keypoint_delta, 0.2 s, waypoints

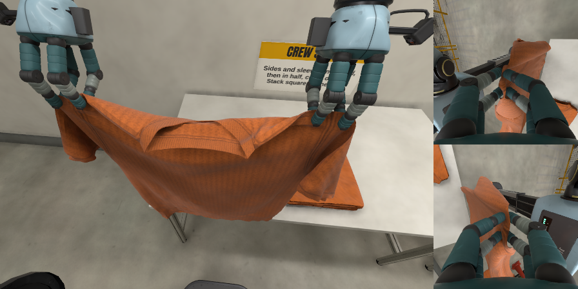R 167 204 214, -5 88 -47, -9 -48 -88, 0, tips 19 -7 130, 19 7 133, -19 3 131, -19 -12 131. L -230 203 255, -6 88 -47, 9 47 88, 0, tips 17 2 129, 19 -12 132, -19 -9 131, -19 6 129. Base. Head 6 52. Camera 1634, 0 78 62, 100 0 0

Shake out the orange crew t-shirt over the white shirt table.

R500499498500503507499499498t499530480i500454458m500459462r500542467 L500499499500501501500501501t501473480i500544464m500542465r500461467 B500500500 E500499
